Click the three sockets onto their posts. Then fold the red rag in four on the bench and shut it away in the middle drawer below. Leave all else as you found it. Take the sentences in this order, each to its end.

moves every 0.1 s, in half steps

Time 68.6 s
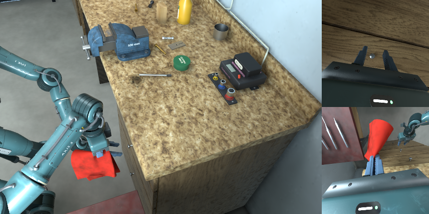C549 R460687363500600500457500590003e417653305 L464782426574562526466500594045e392704464

L515498505
L533494510
L546494514
L549494513
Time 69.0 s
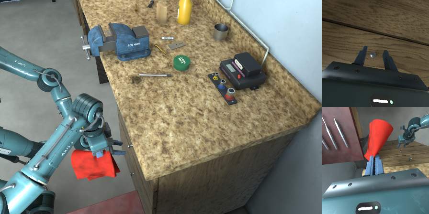C549 R460687363500600500457500590003e417653305 L470781428574562526466500594045e392703462

L541496512
L529498509
L515500506
hold
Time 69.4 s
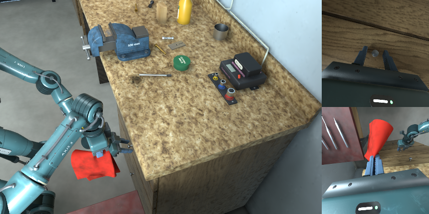C549 R460687363500600500457500590003e417653305 L477781430574562526466500594045e392703458

hold
L500500500500500500460
L500500500500500500460
L500500500500500500460
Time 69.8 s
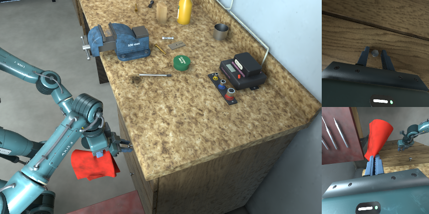C549 R460687363500600500457500590003e417653305 L477781430574562526466500594030e392703458

L500500500500500500465
hold
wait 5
L502502501
hold
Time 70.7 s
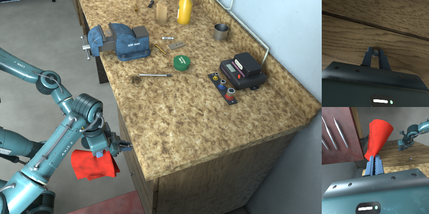C549 R460687363500600500457500590003e417653305 L477781430574562526466500594020e392703458

hold
hold
L496502500
L488502497e505494504
L468502488
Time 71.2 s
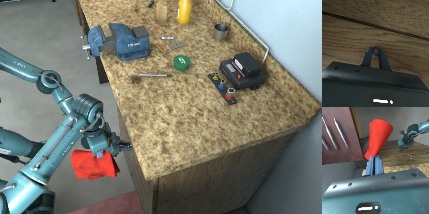C549 R460687363500600500457500590003e417653305 L476781430574562526466500594020e393702459

L444502479
L417502470
L404502466
L404502466e493510516
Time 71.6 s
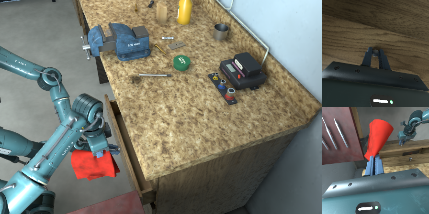C549 R460687363500600500457500590003e417653305 L460781424574562526467501594020e392703464

L404502466e492510508
L402502465e490514502
L400502464e486520498
L399502466e484522491
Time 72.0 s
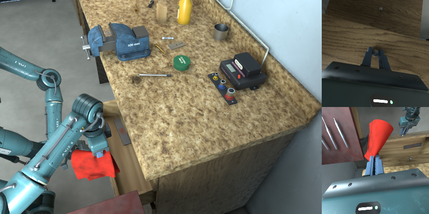C549 R460687363500600500457500590003e417653305 L441781416574562526467501594020e390706466

L401502467e482524487
L405502469e481524483
L413502470e480524480
L431502478
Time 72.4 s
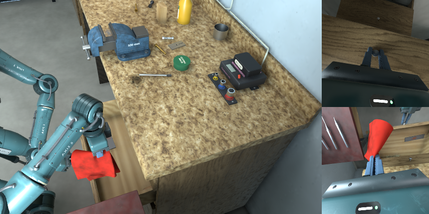C549 R460687363500600500457500590003e417653305 L423781410574562526467501594020e386711463

L454502486
L476502494
hold
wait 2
E492494
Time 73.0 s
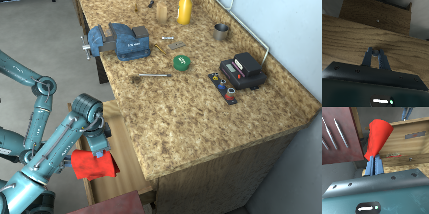C549 R460687363500600500457500590003e417653305 L419781408574562526466501594020e384713461

E471478
E446459
E432449
E441455
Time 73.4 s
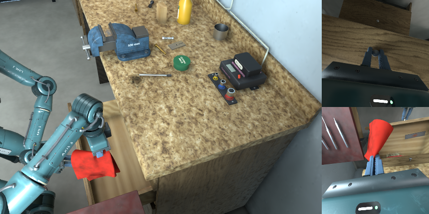C549 R460687363500600500457500590003e417653305 L419781408574562526466501594020e384713461

hold
hold
hold
hold
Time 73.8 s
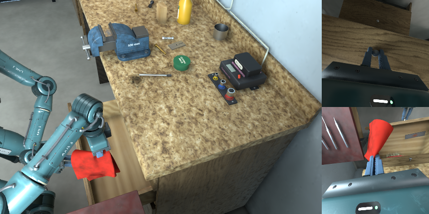C549 R460687363500600500457500590003e417653305 L419781408574562526466501594020e384713461

hold
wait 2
R501518504498502500500
R505540509496502500500
R510570515494502497500
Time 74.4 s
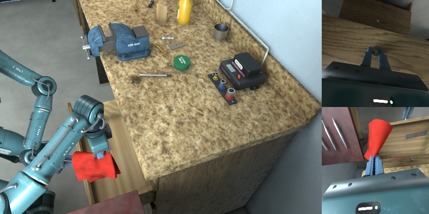C549 R461691364500600498458502591003e418654306 L419781408574562526466501594020e384713461

R515590522493504495500
R517604526491506495500
R517608526491506495500
R517608524490506497500
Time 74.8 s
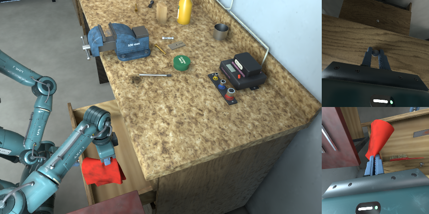C549 R464711369503600492461509592003e421662310 L419781408574562526466501594020e384713461

R517608524490506497500e517538538
R517610526491506495500e517536542
R517608526491504495500
R515606524491504495500
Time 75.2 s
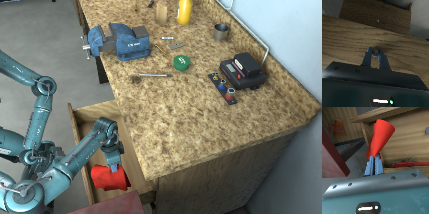C549 R467734374505599485465516592003e425670319 L419781408574562526466501594020e384713461

R512602520489504495500
R506598515487502494500
R501592512487502494500
R494580519487502494500e502534549
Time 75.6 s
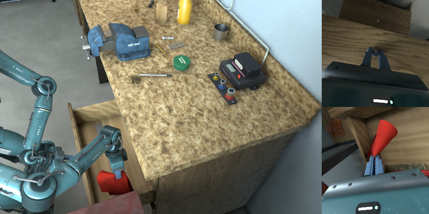C549 R469755377508597476467526591003e426680330 L419781408574562526466501594020e384713461

R490568531489500495500e503530555
R484554546491500495500e502528563
R479546556493500495500
R479540560492500497500
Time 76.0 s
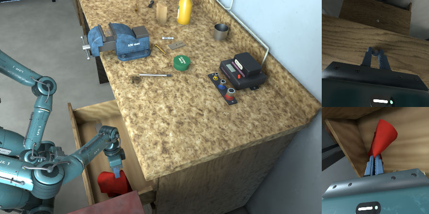C549 R466767386511594469468533589003e426686342 L419781408574562526466501594020e384713461

R479538558492500497500
R481538556494500497500
R481540554496500498500
R481540552
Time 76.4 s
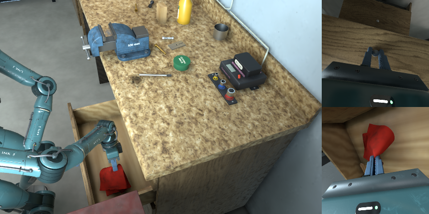C549 R462776397512593465469538587003e423692357 L419781408574562526466501594020e384713461

R480540550496500500500
R482538546
R484538544
R487536541498500498500
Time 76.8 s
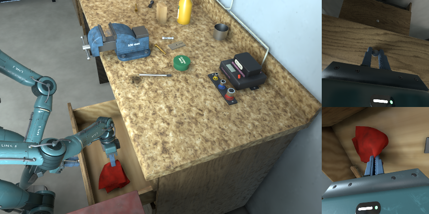C549 R458784407513592463469539587003e418698371 L419781408574562526466501594020e384713461

R487534537
R490528529498498498500
R494518519
hold
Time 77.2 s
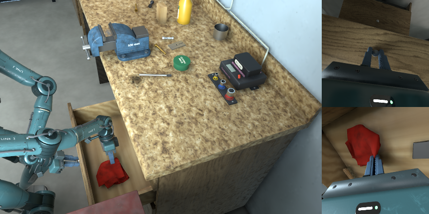C549 R456790413514591462469541586003e410701382 L419781408574562526466501594020e384713461

R500502504
hold
R500500500
R500498498
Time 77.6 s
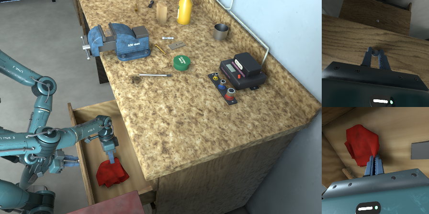C549 R456790414514591462469540586003e410701383 L419781408574562526466501594020e384713461

R503490492500498502500
R504480484500496502500
R506466470501492504500
R507452459501488506500e553470414
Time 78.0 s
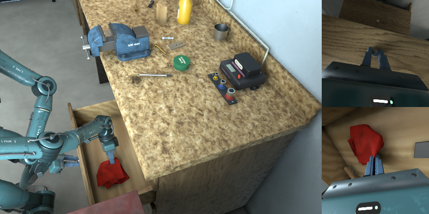C549 R456786411514592463465540585003e415699375 L419781408574562526466501594020e384713461

R512444451503484508500e551460412
R514442449503482510500
R517442444503482510500
R519442442503480510500
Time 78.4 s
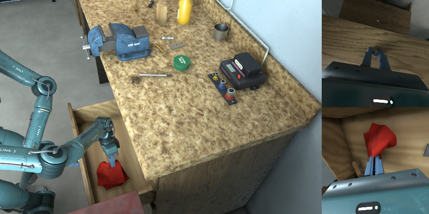C549 R459774400513594467453535581003e424691357 L419781408574562526466501594020e384713461

R519444442505478511500
R521444442505476511500
R521446442507476511500
R519450446507478511500
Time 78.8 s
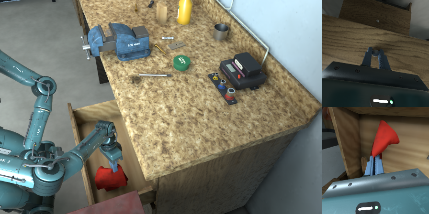C549 R464763388510596473438528573003e427684340 L419781408574562526466501594020e384713461

R515462460505482509500
R511474473503488506500
R504488486501494504500
hold
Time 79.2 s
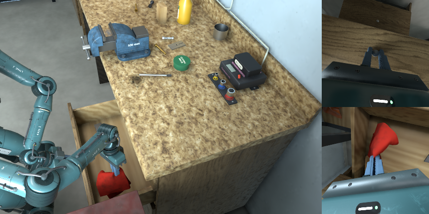C549 R466757382508597477430522568003e427680332 L419781408574562526466501594020e384713461

R500500500
hold
hold
hold
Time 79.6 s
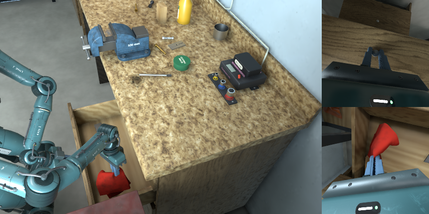C549 R466757382508597476430522568003e427680332 L419781408574562526466501594020e384713461

hold
hold
hold
R500500500500498500500
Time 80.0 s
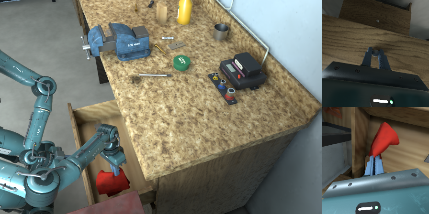C549 R466757382508597476430522568003e427680332 L419781408574562526466501594020e384713461

hold
hold
hold
hold
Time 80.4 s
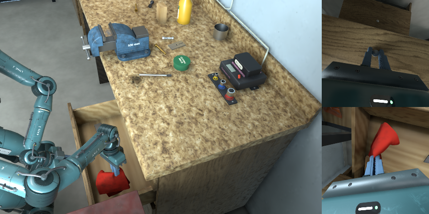C549 R466757382508597477429522567003e427680332 L419781408574562526466501594020e384713461

hold
hold
hold
hold
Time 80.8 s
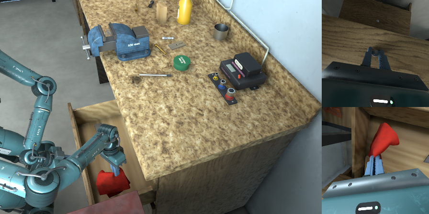C549 R466757382508597477429522567003e427680332 L419781408574562526466501594020e384713461

hold
hold
hold
hold
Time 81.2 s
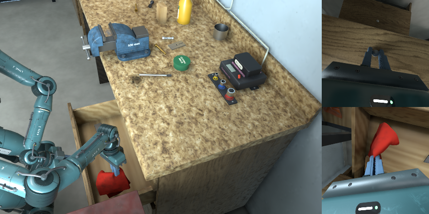C549 R466757382508597477429522567003e427680332 L419781408574562526466501594020e384713461

hold
hold
hold
hold
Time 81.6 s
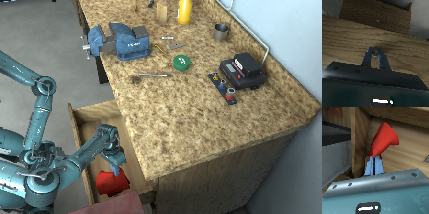C549 R466757382508597477429522567003e427680332 L419781408574562526466501594020e384713461

hold
hold
hold
hold
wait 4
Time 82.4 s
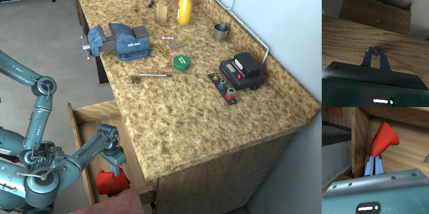C549 R466757382508597477429522567003e427680332 L419781408574562526466501594020e384713461

hold
hold
R498510504498502498500
R497522512496502498500
R493540521494502497500e504516537
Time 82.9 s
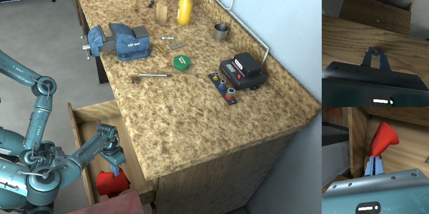C549 R465760383509596475430524568003e427681334 L419781408574562526466501594020e384713461

R490548531492504497500
R485548540493504495500
R482544548493502495500
R479542552492500497500
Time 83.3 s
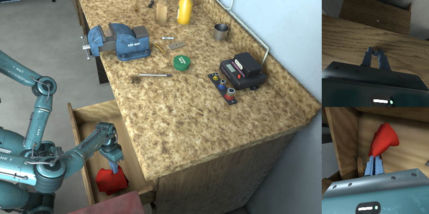C549 R462770392511595469433530568003e426686345 L419781408574562526466501594020e385713461

R481540554
R481540552496498500500
R482540550496500498500
R482540548496500498500
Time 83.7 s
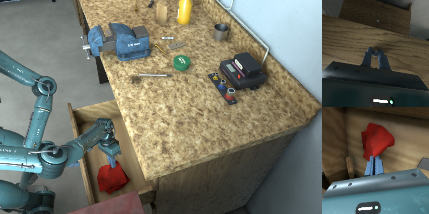C549 R458778403512593466433533567003e423692359 L419781408574562526466501594020e385713461

R482538548496500498500
R484536544
R485536542
R487534539498498500500
